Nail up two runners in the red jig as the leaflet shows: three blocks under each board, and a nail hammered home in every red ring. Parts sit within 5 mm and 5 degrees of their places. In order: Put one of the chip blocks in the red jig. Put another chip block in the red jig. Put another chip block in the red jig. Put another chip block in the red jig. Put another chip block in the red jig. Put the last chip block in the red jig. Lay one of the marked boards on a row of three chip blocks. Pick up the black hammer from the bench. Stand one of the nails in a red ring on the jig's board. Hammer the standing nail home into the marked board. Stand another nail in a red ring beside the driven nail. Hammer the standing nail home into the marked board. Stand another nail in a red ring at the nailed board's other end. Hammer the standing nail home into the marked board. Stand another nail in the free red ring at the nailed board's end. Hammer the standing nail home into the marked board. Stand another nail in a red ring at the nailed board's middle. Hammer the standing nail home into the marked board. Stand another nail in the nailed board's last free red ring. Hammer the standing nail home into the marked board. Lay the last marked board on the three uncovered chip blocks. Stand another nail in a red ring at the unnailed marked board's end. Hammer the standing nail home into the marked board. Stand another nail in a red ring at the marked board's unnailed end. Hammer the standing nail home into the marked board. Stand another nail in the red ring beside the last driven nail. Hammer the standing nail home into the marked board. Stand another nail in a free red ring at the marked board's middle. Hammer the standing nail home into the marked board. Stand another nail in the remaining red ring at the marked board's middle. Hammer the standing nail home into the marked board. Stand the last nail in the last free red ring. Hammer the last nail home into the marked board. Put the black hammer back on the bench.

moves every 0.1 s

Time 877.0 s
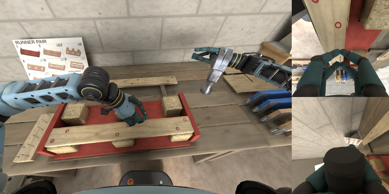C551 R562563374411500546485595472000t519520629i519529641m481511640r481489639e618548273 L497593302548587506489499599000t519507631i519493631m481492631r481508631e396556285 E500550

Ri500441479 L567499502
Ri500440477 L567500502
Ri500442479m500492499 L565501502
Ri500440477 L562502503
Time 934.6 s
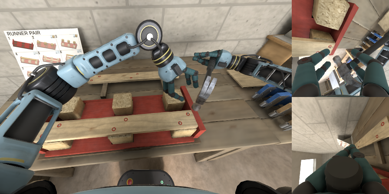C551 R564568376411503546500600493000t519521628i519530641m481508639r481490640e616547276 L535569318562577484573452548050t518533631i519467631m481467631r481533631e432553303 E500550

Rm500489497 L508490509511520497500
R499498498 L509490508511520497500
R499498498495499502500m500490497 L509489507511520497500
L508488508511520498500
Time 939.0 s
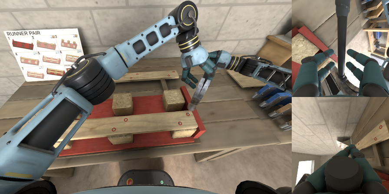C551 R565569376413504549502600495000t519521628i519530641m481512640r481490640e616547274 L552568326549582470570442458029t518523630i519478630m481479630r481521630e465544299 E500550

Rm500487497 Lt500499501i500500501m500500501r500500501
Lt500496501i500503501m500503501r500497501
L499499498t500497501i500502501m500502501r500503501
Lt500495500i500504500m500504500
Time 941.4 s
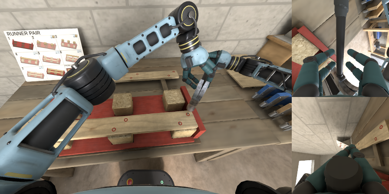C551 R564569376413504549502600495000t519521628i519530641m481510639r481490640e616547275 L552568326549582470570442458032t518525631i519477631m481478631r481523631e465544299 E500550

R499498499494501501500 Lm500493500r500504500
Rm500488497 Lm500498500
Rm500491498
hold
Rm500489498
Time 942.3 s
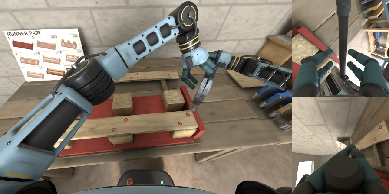C551 R565569376413504549502600494000t519521628i519530641m481513640r481490640e616547274 L552568326549582470570442458036t518526631i519474631m481474631r481526631e465544299 E500550

L499500498501500500500
L500501497t500497500i500503500m500502500r500498500
Lt500495500i500505500m500505500r500495500
Lt500495500i500505500r500495500
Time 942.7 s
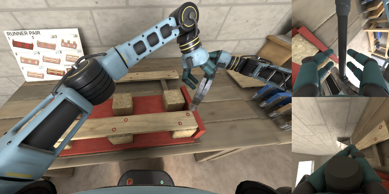C551 R565569376413504549502600494000t519521628i519530641m481513640r481490640e616547274 L552568325549582471570443458030t518523631i519476631m481476631r481524631e465545299 E500550

Lt500495500i500505500m500505500r500495500
Lt500499500i500505500m500505500r500495500
Lt500501500i500505500m500505500r500495500
Li500505500m500505500r500495500
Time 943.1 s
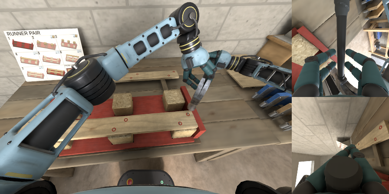C551 R565569376413504550502600495000t519521628i519530641m481514640r481490640e616547274 L552568325549582471570443458021t518520631i519482631m481482631r481519631e465545299 E500550

Rm500487497 Li500505500m500505500r500501500
Li500505500m500505500r500501500
Lt500497499i500504498m500503499r500495498
Rm500487496 Lt500487495i500518491m500517492r500478491
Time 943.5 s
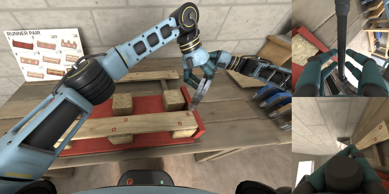C551 R565569376413504549502600494000t519521628i519530641m481510640r481490640e616547274 L552568325549582471570443458018t518520631i519486631m481486631r481520632e465545299 E500550

Rm500487496 Lt500478491i500530482m500529483r500465482
Lt500476488i500536476m500535476r500461476
Rm500488496 Lm500535477
Lt500478489
Rm500491497 Lr500463477
hold
Rm500493498
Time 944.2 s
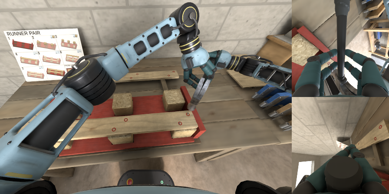C551 R565569376413505549502600494000t519521628i519530641m481504637r481490640e616547274 L552568325549582471570443458013t518516630i519487630m481487630r481516631e465545298 E500550

R498500498501500500500t500510493i500481498m500503501
Rt500505497i500486499m500508502r500495501
Rt500480508i500503499m500523502r500479501
Rt500453511i500521495m500539499r500466498
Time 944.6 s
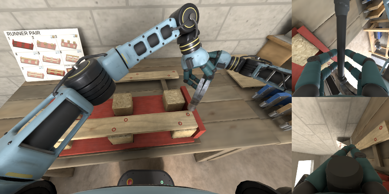C551 R564569376413504549502600496004t519510634i519530641m481519640r481479641e616547274 L552569325549582471570443458013t518516629i519487630m481487630r481516631e465545299 E500550

Rt500427504i500535491m500545494r500452491
Rt500435495i500528492m500540491r500465492
Rt500461492i500520493
Rt500483494r500488495
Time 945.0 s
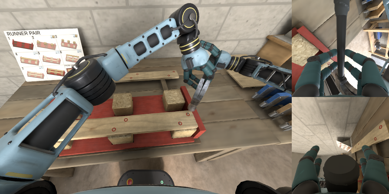C551 R564569376413504549502600495108t519438633i519562633m481563633r481440634e616547274 L552569325549582471570443458013t518516629i519487630m481487630r481516631e465545299 E500550

Rt500493497r500493497
hold
R496497494502500500500
R492496487506501500500
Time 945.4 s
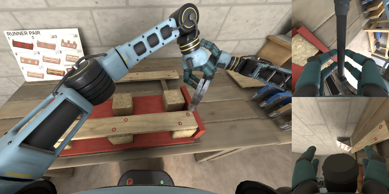C551 R564569375413504550502600496112t519434631i519566631m481566631r481434631e617547274 L552569325549582471570443458013t518516629i519487630m481487630r481516631e465545299 E500550

R491496486506501500500
R493497490
hold
hold
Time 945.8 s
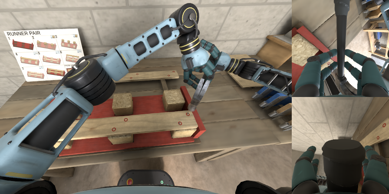C551 R562568373414501550502600500112t519434631i519566631m481566631r481434631e619548271 L552568325549582471570443458013t518516629i519487630m481487630r481516631e465545299 E500550

hold
hold
Rt500508503i500496502m500496502r500504502
Rt500536509i500481507m500481507r500515506
Rt500563506i500460509m500460509r500535509
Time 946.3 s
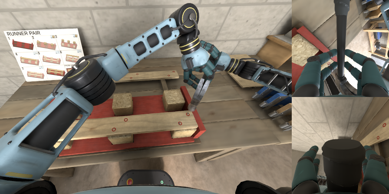C551 R562568373414501550501600500099t519445635i519561634m481561634r481438633e619548271 L552568325549582471570443458013t518516629i519487630m481487630r481516631e465545299 E500550

Rt500580490i500452506m500452506r500548507
Rt500569477i500465503m500466503r500538503
Rt500541479i500482500m500482500r500523500
Rt500522485r500508500
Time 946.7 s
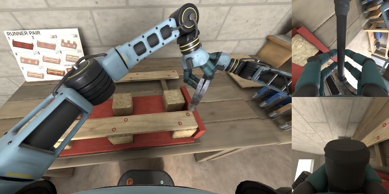C551 R562568373414501550502600500000t519519629i519530641m481518641r481482640e619548271 L552569325549582471570443458013t518516629i519487630m481487630r481516631e465545299 E500550

Rt500519484i500486499m500495499r500506499
Rt500520484i500485499m500494499r500506499
Rt500522482i500481499 Lt500479490m500535476r500463476
Rt500524480i500476498m500494499
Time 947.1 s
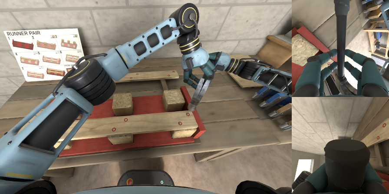C551 R562568373414501550502600500000t519521628i519532641m481514640r481489640e619548271 L552569325549582471570443458013t518516629i519487630m481487630r481516631e465545299 E500550

Rt500525478i500473497m500494499r500501500
Ri500472497m500493499
Rt500526477i500468496m500493499
Rt500527475i500465495
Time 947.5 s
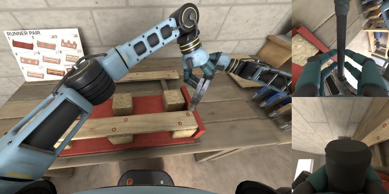C551 R562568373414501550502600501000t519522628i519532641m481511640r481490640e619548271 L552568325549582471570443458013t518516629i519487630m481487630r481516631e465545299 E500550

Rt500528473i500463494
Rt500529471i500460493m500495499
Rt500530471i500458492m500494499
Rt500530470i500455491
Ri500453489
Rt500530469i500451488m500492498
Rt500531468i500449487m500491498
Ri500447485
Rt500532467i500445484m500496499
Ri500444483
Rt500532466
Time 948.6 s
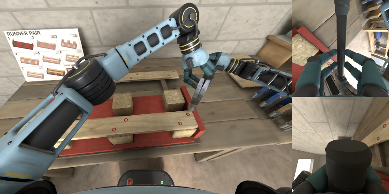C551 R562568373414501550502600501000t519522628i519531641m481509639r481490640e619548271 L552568325549582471570443458013t518516629i519487630m481487630r481516631e465545299 E500550

Ri500444482
Rt500533465m500497499
Rt500533464i500444482
Ri500444482
hold
Rm500496499
Rt500534463
hold
Lt500480491i500536476
hold
Rm500497500
hold
Rm500499500
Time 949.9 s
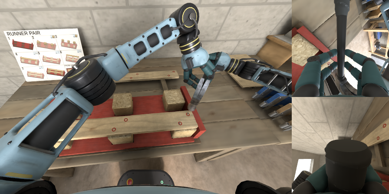C551 R562568373414501550502600501000t519522628i519531641m481511640r481490640e619548271 L552568325549582471570443458013t518516630i519487630m481487630r481516631e465545299 E500550

Rm500499500
Rm500497499
Rm500497499
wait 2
Rm500497499
Rm500496499
